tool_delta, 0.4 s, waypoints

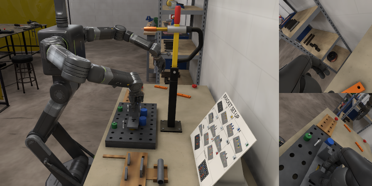R -32 579 1162, 0 100 0, 8 0 100, 5, tips 15 35 125, 24 56 125, 5 55 126, -10 43 56, -22 42 51. L 175 568 1808, 0 100 2, -44 2 -90, 36, tips 15 -21 124, 24 -72 126, 6 -72 125, -10 -40 66, -21 -39 60. Base. Camera 670, 0 39 92, 100 0 0

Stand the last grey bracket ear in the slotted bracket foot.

R500499501499499500495t501518494i498491496m501490495r500500500l501499501 L500501500500500500499t500500501i500500500m500500500r500500500l500500500 B500500500
